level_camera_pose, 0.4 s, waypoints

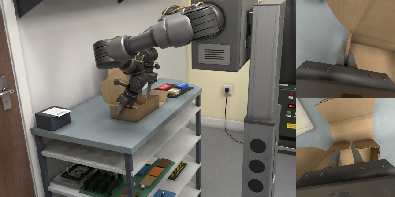R -50 555 1745, -16 98 9, 87 19 -46, 36. L -171 584 1558, -52 80 29, 50 0 87, 8. Base. Camera 628, -2 32 95, 100 5 0
R488639686484598509587519454036 L457646640448580529550500587008 B500500500

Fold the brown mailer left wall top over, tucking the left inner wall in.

R488641687485599508587517454036 L457652640450582528550500587009
